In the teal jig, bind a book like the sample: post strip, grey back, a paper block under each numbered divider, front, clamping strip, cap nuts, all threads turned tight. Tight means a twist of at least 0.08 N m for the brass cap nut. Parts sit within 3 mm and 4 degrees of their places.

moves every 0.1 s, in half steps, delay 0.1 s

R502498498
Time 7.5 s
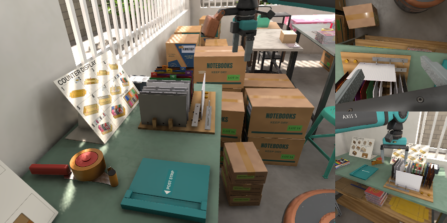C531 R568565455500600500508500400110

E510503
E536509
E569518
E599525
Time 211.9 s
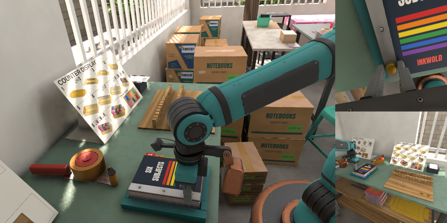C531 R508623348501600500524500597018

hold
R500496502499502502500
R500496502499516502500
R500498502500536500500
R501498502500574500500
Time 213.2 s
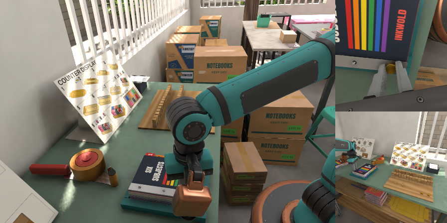C531 R508623348501600500600499500018

R500496500500654500500
R501496502500656500500
R501496502500656500500
R501496501501656501500
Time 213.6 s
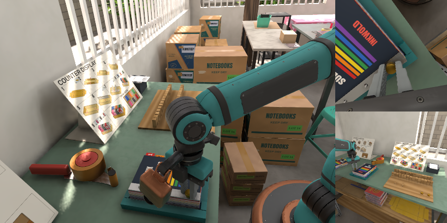C531 R508623348501600499568499427018

R502496501502656501500
R502496501503656499500
R502496500502654498500
R502496502502654500500
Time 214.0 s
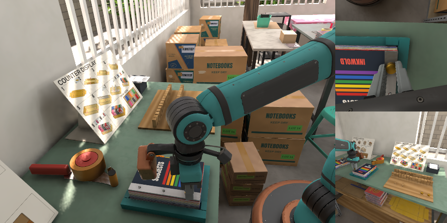C531 R508623348500600499491499400018

R501496502502654499500
R501496502500656500500
R501496502500656500500
R502496501500656500500
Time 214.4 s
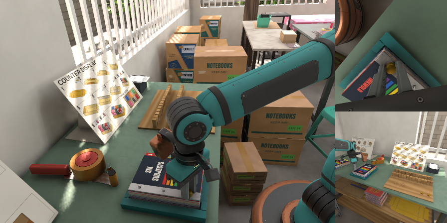C531 R508623348500600500421500439018

R502496501501656498500
R502496500500656498500
R502496500500654498500
R502496502500654500500
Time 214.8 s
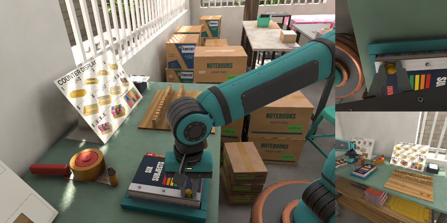C531 R508623348500600500402500518018

R503496501500648500500
R503496501500610500500
hold
hold
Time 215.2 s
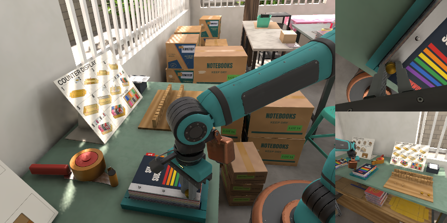C531 R508623348500600500443500582018

R502496501
hold
hold
R502496501500502500510
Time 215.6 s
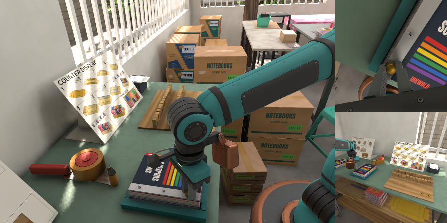C531 R508623348500600500452500588018

hold
hold
hold
R502498501500492500500
R502498501500454500500
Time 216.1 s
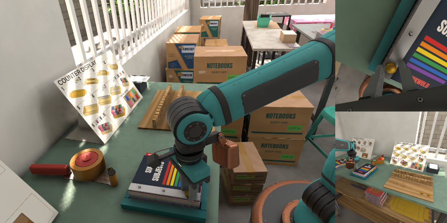C531 R508623348500600500453500588028

R502498501500408500500
R502498501500372500500
R502498501500354500500
R503498500500348500500
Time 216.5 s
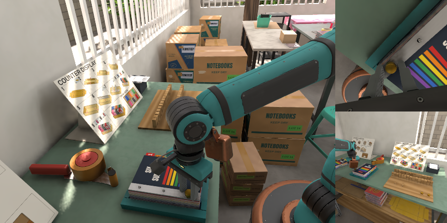C531 R508623348500600500425500566028

R502498499500346500500
R502498499500346500500
R502498500500344500500
R502498500500344502500
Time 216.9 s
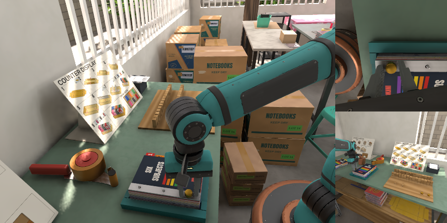C531 R508623348501600500400501490028

R502498501499344502500
R502496501499346502500
R501496501499346501500
R501498502498346501500
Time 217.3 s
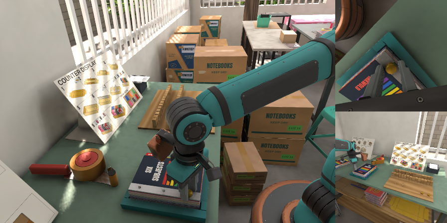C531 R508623348500600500440500420028

R503498501498346501500
R502498502500344500500
R502498500500344500500
R502498500500344500500
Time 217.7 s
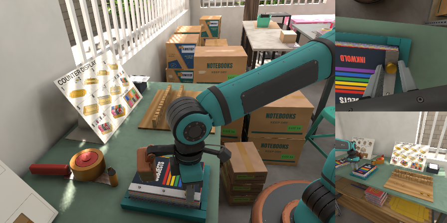C531 R508623348500600500519500402028

R502498501500346500500
R502498501499346502500
R501498501499346501500
R501498502497346499500
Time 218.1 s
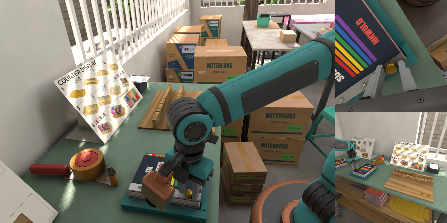C531 R508623348500600500585500448028

R502498499499344498500
R502498500500344500500
R502496500500344500500
R502496501500346500500
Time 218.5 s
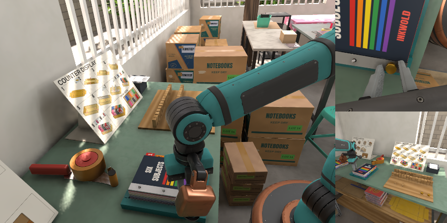C531 R508623348500600500596500528028

R502498501500354500500
R500498500500392500500
R501498502500436500500
hold
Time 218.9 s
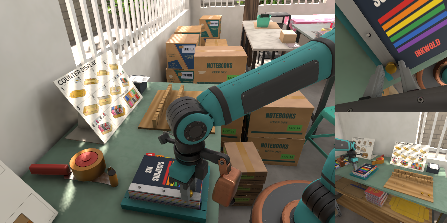C531 R508623348500600500549500587028

hold
hold
R502498499500500500485
hold
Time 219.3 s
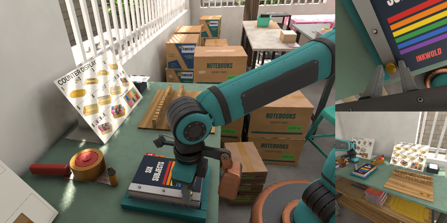C531 R508623348500600500538500592028

hold
hold
R503498501500502500500
R503498501500516500500
R503498501500536500500
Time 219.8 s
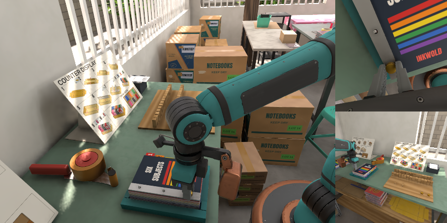C531 R508623348500600500538500592019

R503500501500572500500
R503500501500606500500
R503500501500632500500
R501500502500644500500
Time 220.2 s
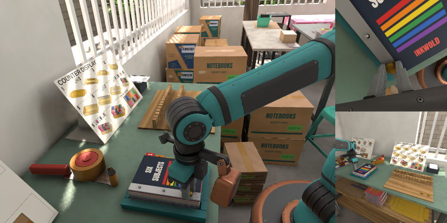C531 R508623348500600500564500577019

R502498501500650500500
R502498501500652500500
R502498501500652500500
R502498500500650500500
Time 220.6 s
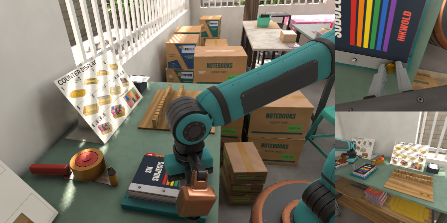C531 R508623348501600500600499509019

R502498500500650500500
R503498501500650500500
R501498502501652502500
R501498502501652502500
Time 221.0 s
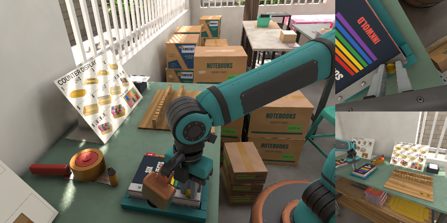C531 R508623348501600499576499434019

R502498501503652500500
R502498501501650498500
R502498500500650500500
R502498500502650500500
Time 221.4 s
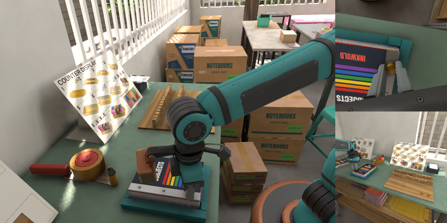C531 R508623348500600500504499400019

R502498502502650500500
R503498501502652499500
R501498502502652499500
R501498501501652499500
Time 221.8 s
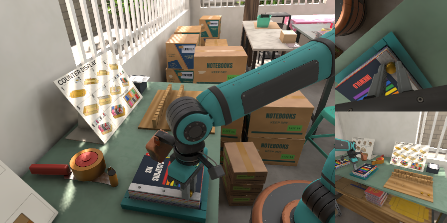C531 R508623348500600500431500428019

R502498501501650498500
R502498501500650500500
R502498500500650500500
R502498500500652500500
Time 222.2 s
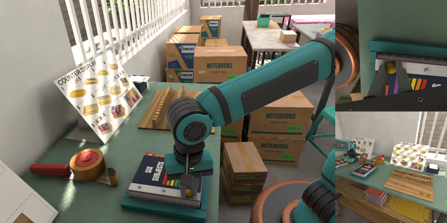C531 R508623348500600500400500500019

R502498502500652500500
R503498501500644500500
R501498502500606500500
hold
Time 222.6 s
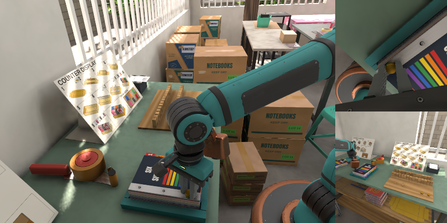C531 R508623348500600500431500572019

hold
R502498501
hold
R502498501500502500500
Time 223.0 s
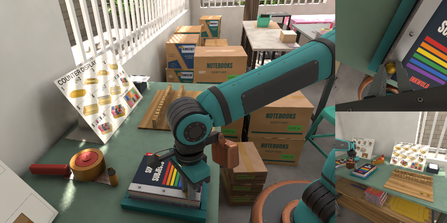C531 R508623348500600500452500588019

hold
hold
R502498501500500500510
hold
hold
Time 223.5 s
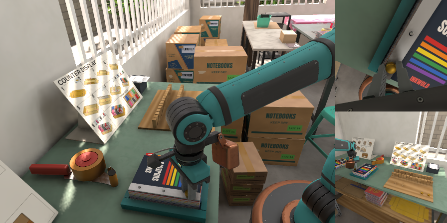C531 R508623348500600500453500588029

hold
R502498501500492500500
R502498501500454500500
R502498501500410500500
R502498501500372500500
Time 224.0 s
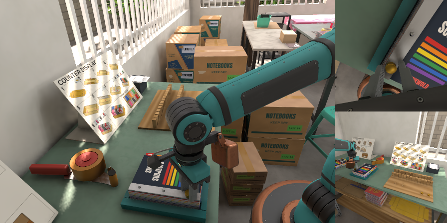C531 R508623348500600500448500586029

R503496500500354500500
R502496499500348500500
R502498499498346501500
R500498500498346501500
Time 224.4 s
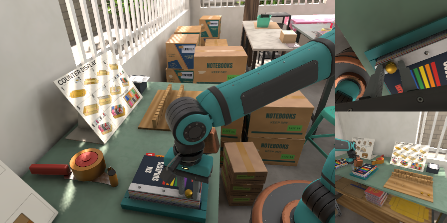C531 R508623348500600500405500531029

R502498502498344500500
R502498502500344502500
R502498501499344502500
R502498501499346502500
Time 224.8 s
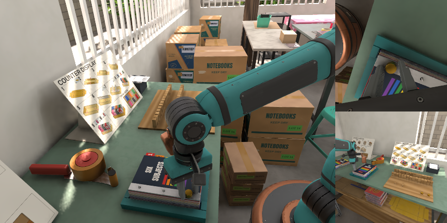C531 R508623348501600500413500450029

R503498500499346501500
R503498500500346500500
R503498501500346500500
R502496500500344502500
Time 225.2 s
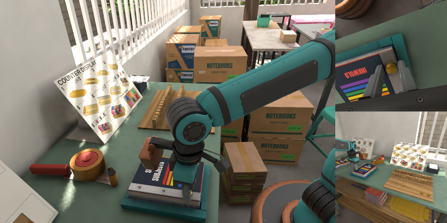C531 R508623348501600500478500403029

R500496500498344502500
R502496500498344502500
R502498501498346499500
R502498501500346500500
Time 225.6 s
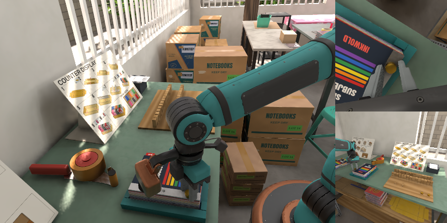C531 R508623348500600500557500418029

R501498501500346500500
R501498502500346500500
R503498501500346500500
R502498500500344500500
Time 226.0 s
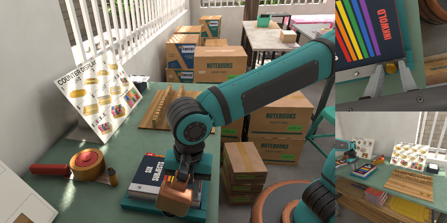C531 R508623348500600500599500487029

R502498500498344500500
R502498501498344499500
R502498501500352500500
R502498501500392500500
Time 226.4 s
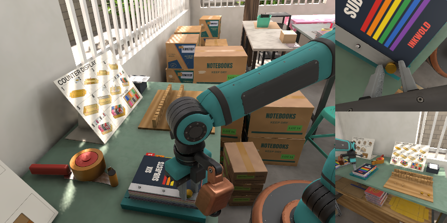C531 R508623348500600500576500564029

R501498502500436500500
hold
hold
hold
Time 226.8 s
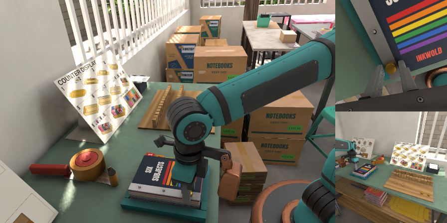C531 R508623348500600499539500592029

R502498499500500500483
hold
hold
hold
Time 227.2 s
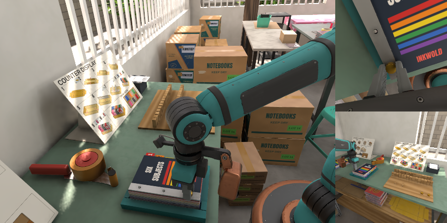C531 R508623348500600500538500593019

R503498501500504500500
R503498501500516500500
R503498501500536500504
R503498501500572500500
R503498501500604500500
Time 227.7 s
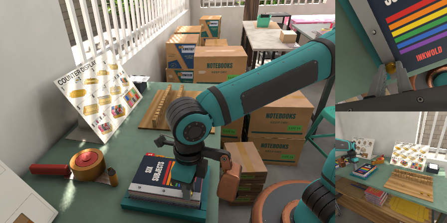C531 R508623348500600500544500590019

R501498502500630500500
R501498502500640500500
R502498501500646500500
R502498501500646500500
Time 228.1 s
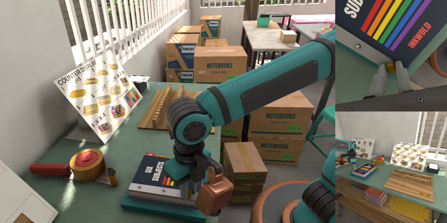C531 R508623348500600500587500549019

R502498501500646500500
R502498500502646500500
R502498500502648500500
R502498501502648499500
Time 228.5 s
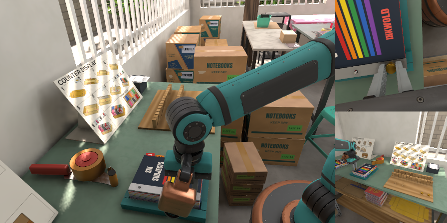C531 R508623348500600499596500473019

R501498502500648500500
R501498502500648500500
R502498501502646501500
R502498501502646501500
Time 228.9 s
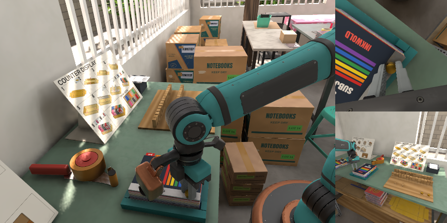C531 R508623348501600499548499412019

R502498501502646501500
R502498500502648500500
R502498500500648500500
R502498501500648500500
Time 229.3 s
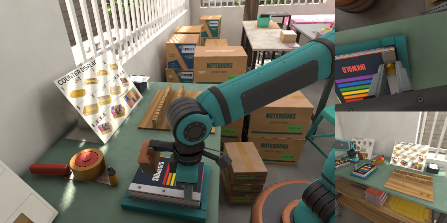C531 R508624348500600500472500404019

R501498502500648500500
R501498502502648499500
R502498501501648498500
R502498501501648498500
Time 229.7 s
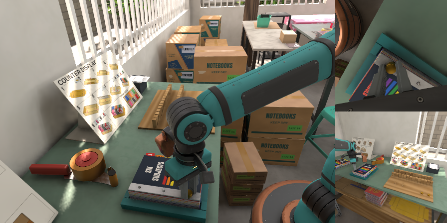C531 R508624348500600500412500452019

R502498501500648500500
R502498500500646500500
R502498500500646500500
R502498499500640500500
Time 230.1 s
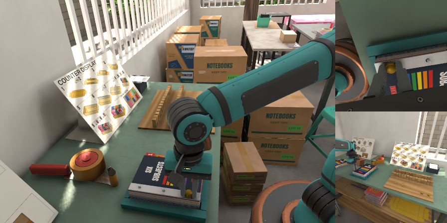C531 R508624348500600500404500529019

R502498499499604498500
R501498502499562498500
hold
hold
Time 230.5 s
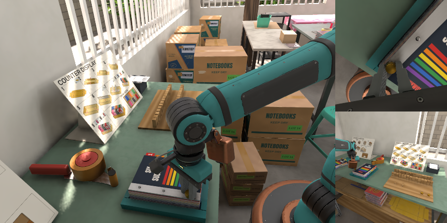C531 R508624348500600500439500579019

hold
hold
R502498501502514501500
R502498501502526501500
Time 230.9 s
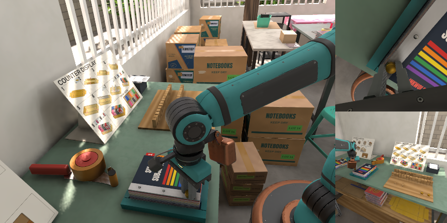C531 R508624348501600500442501581018

R500498500502526501500
R500498500500518500500
hold
hold
